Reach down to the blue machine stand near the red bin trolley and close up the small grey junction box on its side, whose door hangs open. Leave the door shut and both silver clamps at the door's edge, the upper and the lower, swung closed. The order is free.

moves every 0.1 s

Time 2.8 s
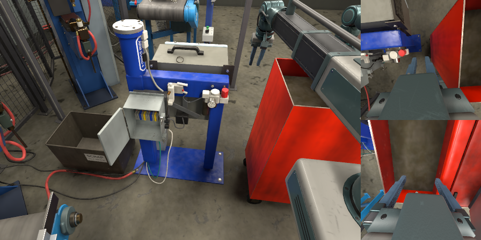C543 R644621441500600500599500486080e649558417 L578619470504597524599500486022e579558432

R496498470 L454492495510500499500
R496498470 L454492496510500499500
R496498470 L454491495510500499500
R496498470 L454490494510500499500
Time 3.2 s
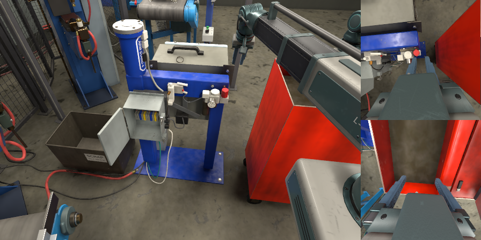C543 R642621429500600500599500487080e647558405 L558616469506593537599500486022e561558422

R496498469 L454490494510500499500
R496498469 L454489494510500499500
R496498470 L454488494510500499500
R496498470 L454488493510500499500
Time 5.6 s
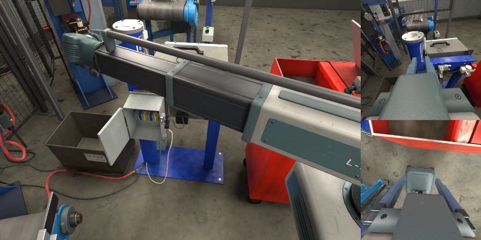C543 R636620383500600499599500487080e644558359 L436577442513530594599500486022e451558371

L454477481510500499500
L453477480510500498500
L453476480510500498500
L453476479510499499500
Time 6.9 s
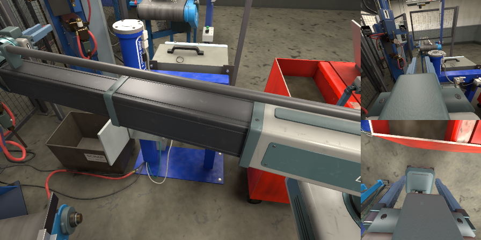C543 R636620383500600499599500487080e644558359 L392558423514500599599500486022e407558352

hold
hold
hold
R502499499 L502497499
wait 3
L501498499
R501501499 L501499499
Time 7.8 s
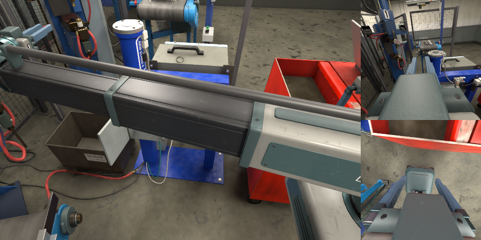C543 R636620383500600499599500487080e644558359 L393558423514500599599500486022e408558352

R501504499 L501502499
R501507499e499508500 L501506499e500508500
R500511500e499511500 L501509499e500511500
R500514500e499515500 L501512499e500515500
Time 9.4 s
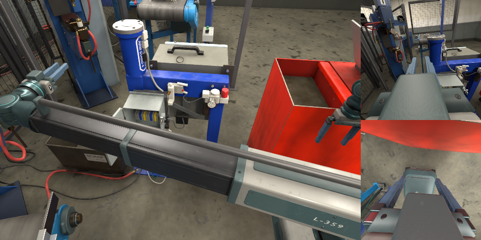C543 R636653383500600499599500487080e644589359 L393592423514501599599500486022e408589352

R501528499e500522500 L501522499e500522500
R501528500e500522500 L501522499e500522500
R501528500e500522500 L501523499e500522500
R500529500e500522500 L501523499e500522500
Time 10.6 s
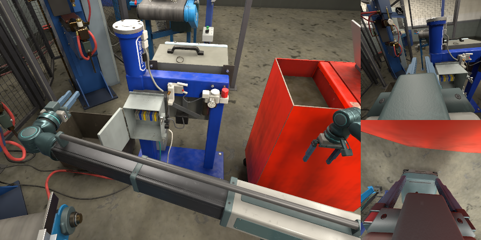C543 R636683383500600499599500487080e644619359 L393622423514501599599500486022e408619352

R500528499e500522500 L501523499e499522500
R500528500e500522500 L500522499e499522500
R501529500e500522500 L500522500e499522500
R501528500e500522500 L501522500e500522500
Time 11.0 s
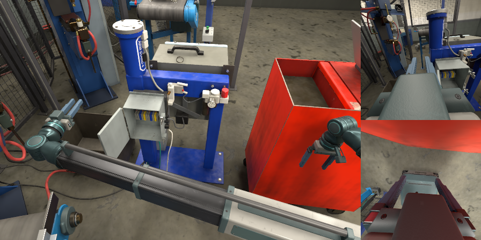C543 R636693383500600499599500487080e644629359 L393632423514501599599500486022e407629352

R501528499e500522499 L501522500e500522500
R500527499e500522499 L501522499e500522500
R500528500e500522500 L501522499e500522500
R500528500e500522500 L501522499e500522500
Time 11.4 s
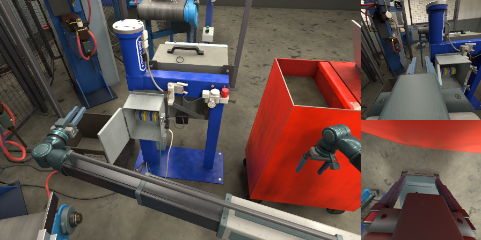C543 R636703383500600499599500487080e644639359 L393642423514501599599500486022e408639352

R501528500e500522500 L501522499e500522500
R501528499e500522499 L501522499e500522500
R501527499e500522499 L501522500e500522500
R500525499e500522500 L500519500e499522500
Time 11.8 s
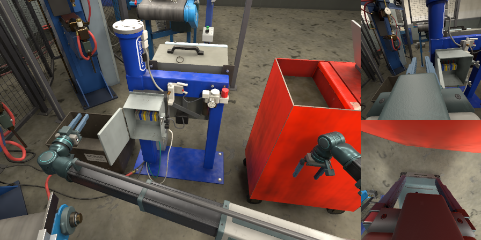C543 R636713383500600499599500487080e644649358 L393652423514501599599500486022e408649352

R500521500e500522500 L500516500e499522500
R500516500e500517500 L501512499e500517500
R501510500e500511500 L501507499e500511500
R501505500e500506500 L501503499e500506500
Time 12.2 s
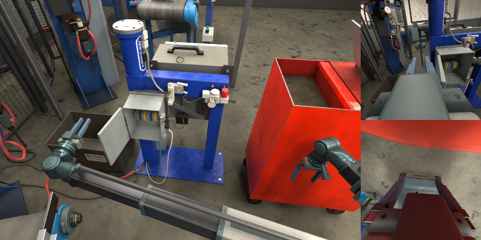C543 R636720383500600499599500487080e644657359 L393658423514500599599500486022e408657352

hold
hold
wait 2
R500500499 L501499500
R500505499e500506499 L501503500e500506500
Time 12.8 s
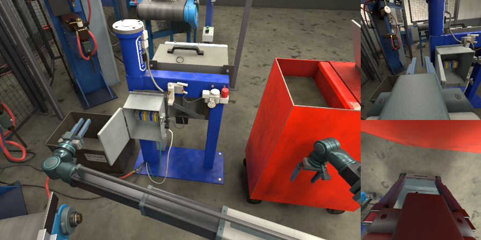C543 R636721383500600499599500487080e644658359 L393658423514500599599500486022e408658352

R501512499e500513499 L500510500e500513500
R501520500e500519500 L500518499e499519500
R500525500e500522500 L501524499e500522500
R500529500e500523500 L501527499e500523500
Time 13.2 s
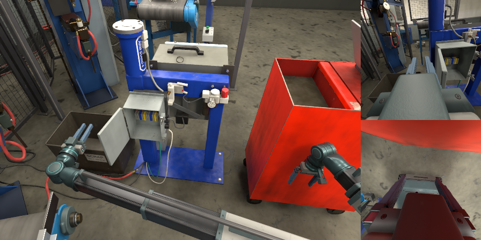C543 R636729383500600499599500487080e644665359 L393667423514501599599500486022e408665352

R501528500e500522500 L501525500e500522500
R501528500e500522500 L501523500e500522500
R500528499e500522499 L501522500e500522500
R500527499e500522499 L500522499e499522500
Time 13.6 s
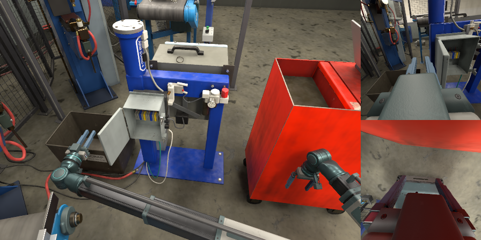C543 R636739383500600499599500487080e644675359 L393678423514501599599500486022e408675352

R500527500e500522500 L500521499e499522500
R501523500e500522500 L500518499e500522500
R501516500e500517500 L501511500e500517500
hold
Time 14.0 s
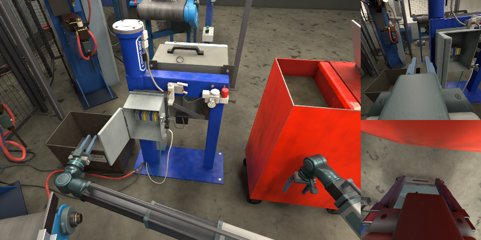C543 R636747383500600499599500487080e644684359 L393685423514500599599500486022e408684352

hold
L509497498
L519498496
L530497492
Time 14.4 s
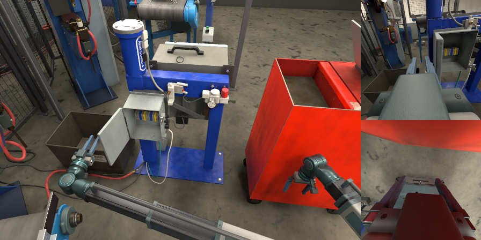C543 R636747383500600499599500487080e644684359 L398685422514500599599500486022e411684351

L538497489
L543498490
L544498493
L543498498
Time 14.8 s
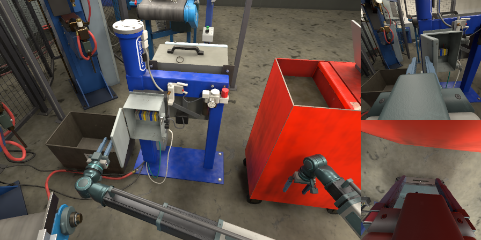C543 R636747383500600499599500487080e644684359 L416685418513500599599500487022e428684347

L543498502
L543498506
L542498511
L541498516
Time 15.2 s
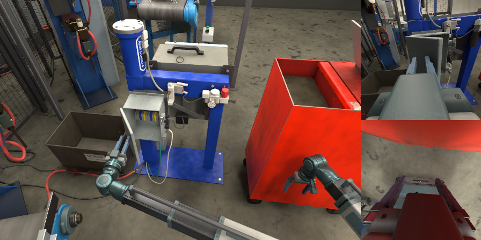C543 R636747383500600499599500487080e644684359 L434685422514500599599500486022e446684349

L538498520
L535498524
L532498528
L529498531
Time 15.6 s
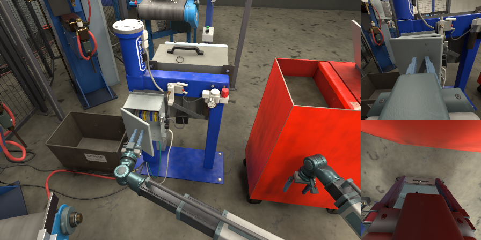C543 R636747383500600499599500487080e644684359 L448685433514500599599500486022e460684357

L525498533
L520498532
L514498528
L510498522
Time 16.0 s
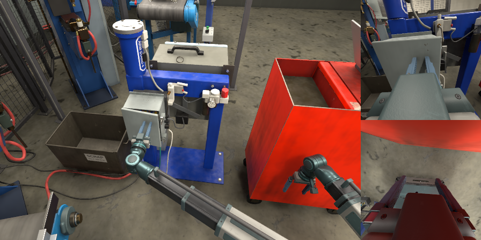C543 R636747383500600499599500487080e644684359 L456685446514500599599499486022e467684369

L506498517
L504498513
L503498509
hold
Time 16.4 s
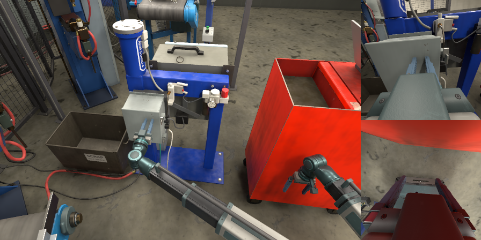C543 R636747383500600499599500487080e644684359 L457685450514500599599500486022e468684373

L502498502
L503498494
L505498484
R500499499 L510497478
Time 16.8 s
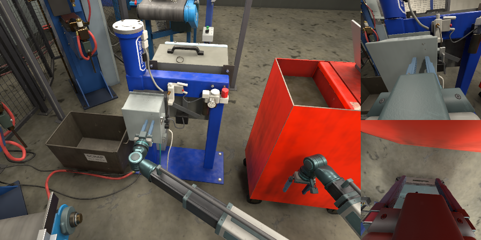C543 R636747383500600499599500486080e644684359 L459685447514500599599500486022e470684371

L516497478
L524497485
L528498491
L526498496
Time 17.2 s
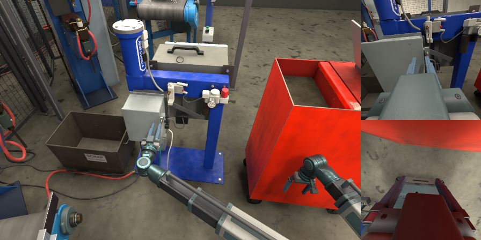C543 R636747383500600499599500487080e644684359 L469684441514500599599500486022e479684365

L519498498
L511498500501500500500
hold
L501498500
hold
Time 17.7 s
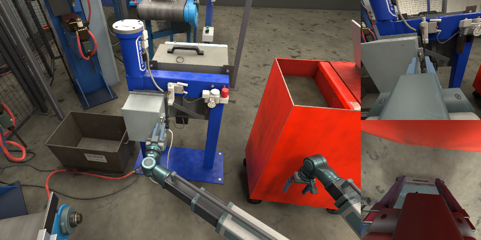C543 R636747383500600499599500487080e644684359 L472684441514499599599500486022e484684364

hold
hold
L500498499
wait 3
L502498506
L503498512500501501500
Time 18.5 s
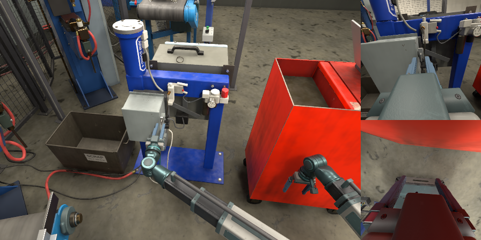C543 R636747383500600499599500487080e644684359 L472684442514499599599500486022e484684365

L503498512
L501498509
L501498505
hold
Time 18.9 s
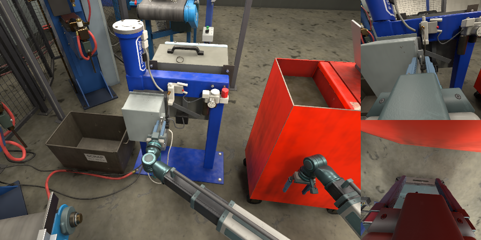C543 R636747383500600499599500487080e644684359 L473684446515499599599500486022e483684369

hold
L501498499500500500478
hold
hold
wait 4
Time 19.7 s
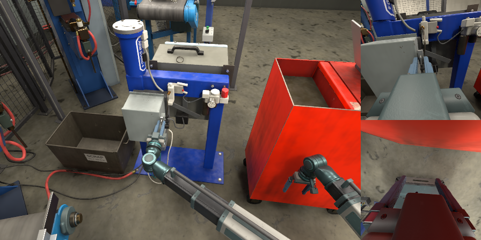C543 R636747383500600499599500487080e644684359 L473684446514499599599500486008e483684368

hold
hold
hold
L500498499500500494500
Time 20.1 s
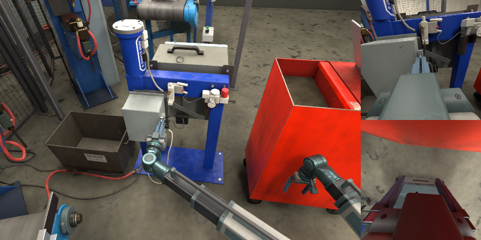C543 R636747383500600499599500487080e644684358 L473684446515499599599499485004e483684368

L500498499498500483500
L500498499496500469500
L500498499494500457500
L500498500493500450500
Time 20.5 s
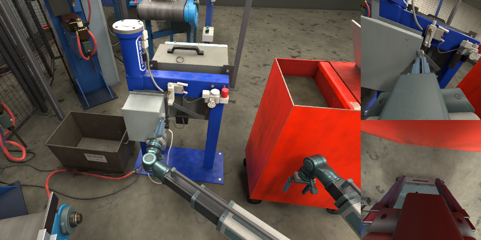C543 R636747383500600499599500487080e644684359 L473684446514499599586450487004e483684368

L500498500493500448500
L500498499493500447500
L500498499493500447500
L500498499494500453500
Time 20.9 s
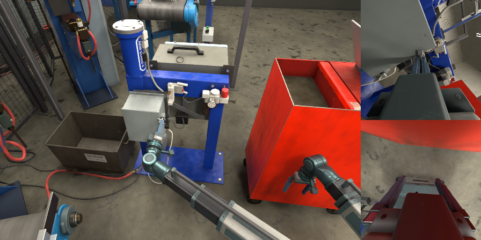C543 R636747383500600499599500487080e644684359 L473684446514499599527404496004e484684368

L500498499495500462500
L500498499497500475500
L500498499499500489500
L500498499500500497500
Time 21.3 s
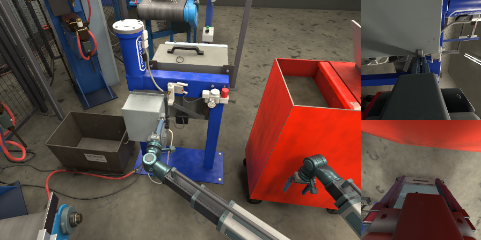C543 R636747383500600499599500487080e644684359 L473684446514499599497400500004e484684368

hold
hold
L500498499500500499518
hold
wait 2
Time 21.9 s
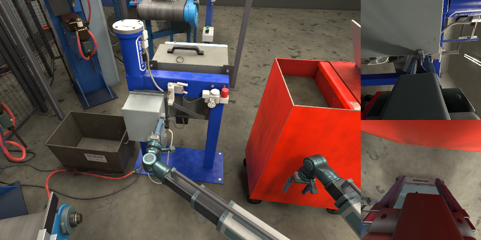C543 R636747383500600499599500487080e644684359 L473684446514499599496400500022e484684368

hold
hold
L501498497501500503500
L500498491501500507500
L499498487502500512500
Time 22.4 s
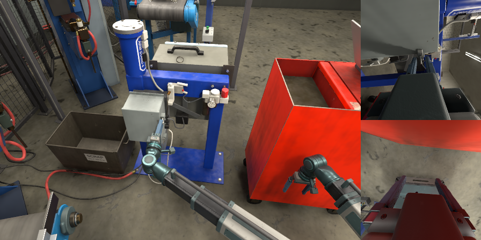C543 R636747383500600499599500487080e644684359 L473684444514499599503400499022e484684367

L499498487502500516500
L499498490504500524500
L500498495505500536500
L500499498506500545500
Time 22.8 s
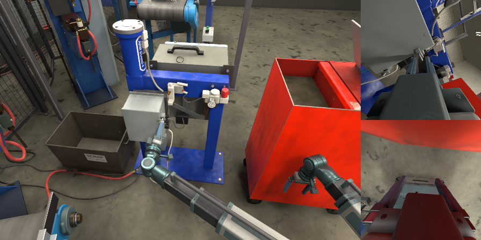C543 R636747383500600499599500486080e644684359 L472684441514499599545411493022e483684363

L501499500507500550500
L501498500508500552500
L501498500508499552500
L500498499507499548500
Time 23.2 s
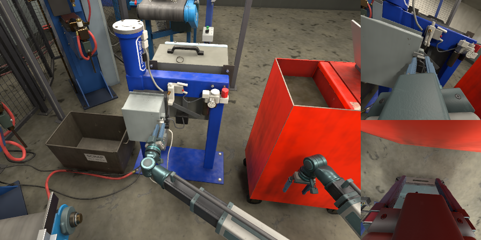C543 R636747383500600499599500487080e644684359 L472684441514499599593467486022e483684364

L501498499506500540500
L501499499504500528500
L501499500502500513500
hold
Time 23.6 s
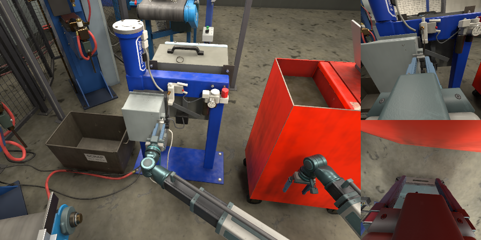C543 R636747383500600499599500487080e644684359 L472684441515499599599500485022e483684363

hold
L500498499
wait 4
R500501500 L500500499
R500505500e500506500 L501504499e501506499
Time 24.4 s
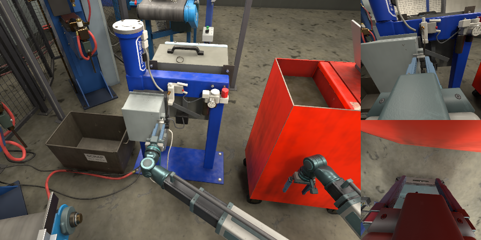C543 R636748383500600499599500487080e644685359 L472685440515499599599500485022e483685363

R500512500e500513500 L501510499e501513500
R501518500e500519499 L501517499e501519500
R501524500e500522499 L500523500e500522500
R501528499e500522499 L500527500e500522500
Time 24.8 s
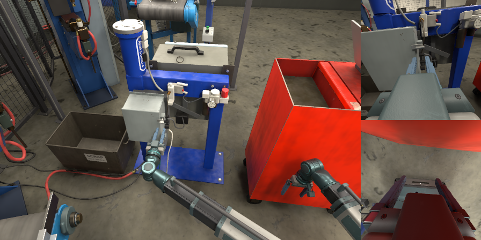C543 R636756383500600499599500487080e644692359 L472693440515500599599500485022e483692363

R500528499e500522499 L501526500e501522500
R500528500e500522500 L501524499e501522500
R500527500e500522500 L501523499e501522499
R500528500e500522500 L500523499e501522500
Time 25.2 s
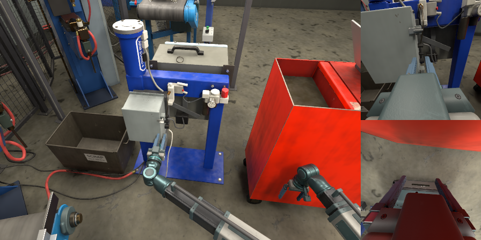C543 R636766383500600499599500487080e644702359 L472704440515500599599500485022e483702363

R500528499e500522499 L500524500e501522500
R501527499e500522499 L500522500e501522500
R501528500e500522500 L501523499e501522500
R500528500e500522500 L501523499e501522499
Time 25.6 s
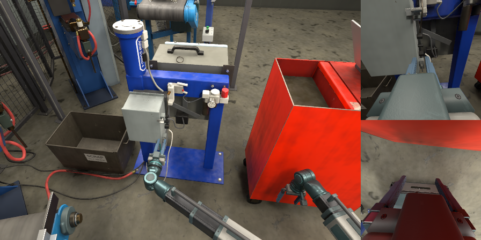C543 R636776383500600499599500487080e644712358 L472714440515501599599500485022e483712363

R500527500e500522500 L501522499e501522500
R500526500e500522500 L500521500e501522500
R500521500e500522500 L500516500e501522500
R500514500e500515499 L501510500e501515500
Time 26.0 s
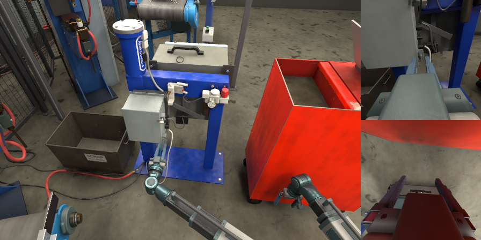C543 R636785383500600499599500487080e644722359 L472722440515499599599500485022e483722363

hold
hold
hold
hold
L500498500
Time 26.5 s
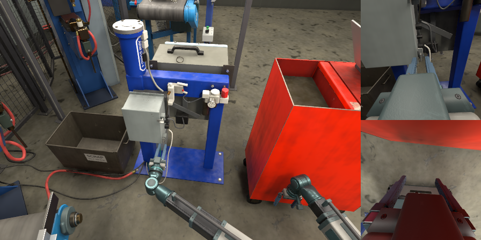C543 R636786383500600499599500487080e644723359 L472723440515499599599500485022e483723363

L501498506
L502498513500499501500
L503499514
L502498510500500500500
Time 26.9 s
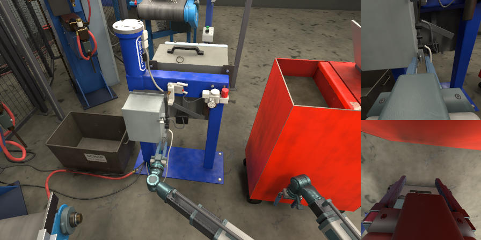C543 R636786383500600499599500487080e644723359 L473723445514499599599501486022e484723367

L501498505
hold
hold
L501498499500500500478
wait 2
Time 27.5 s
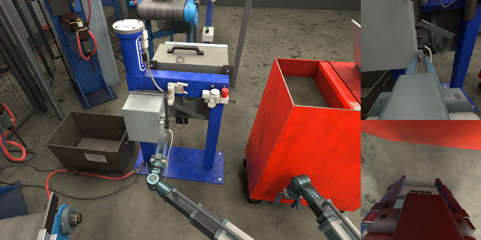C543 R636786383500600499599500487080e644723359 L473723446514499599599500486022e484723368

hold
hold
hold
L500498500500500498500
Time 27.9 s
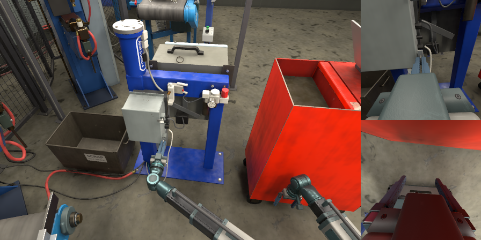C543 R636786383500600499599500487080e644723359 L473723446514499599599500486004e483723368

L500498500499500489500
L500498500497500476500
L500498500495500463500
L500498500494500453500
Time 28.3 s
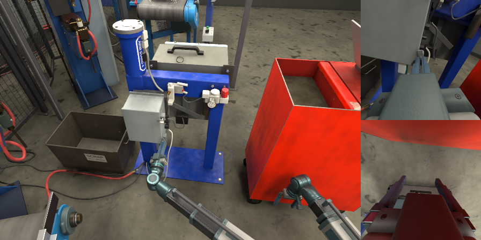C543 R636786383500600499599500487080e644723359 L473723446514499599590459487004e483723368

L500498500493500449500
L500498500493500447500
L500498500493500447500
L500498500493500449500
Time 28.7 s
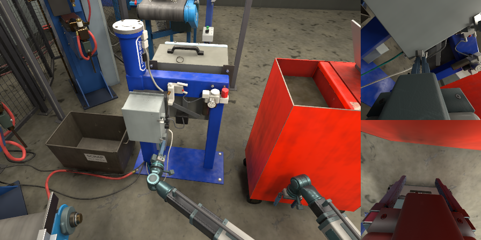C543 R636786383500600499599500487080e644723359 L473723446514499599535407494004e484723368

L500498500495500458500
L500498500496500468500
L500498500498500482500
hold
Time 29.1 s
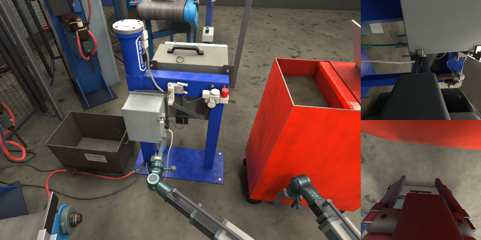C543 R636786383500600499599500487080e644723359 L473723446514499599498400499004e484723368

L500498500500500498500
hold
hold
L500498500500500500518
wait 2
L500498500500500499500
hold
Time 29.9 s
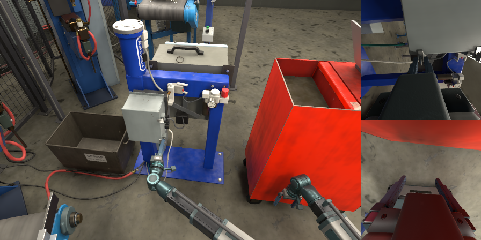C543 R636786383500600499599500487080e644723359 L473723446514499599497400500022e484723368

hold
L501498498500500500540
L500498490500500500540
L498498481500500500540
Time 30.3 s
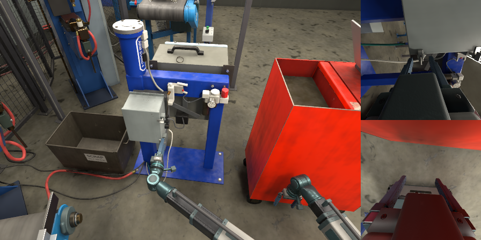C543 R636786383500600499599500487080e644723359 L473723445514499599497400500050e484723367

L496498472500500500530
L496498465
L496498462
L495498463
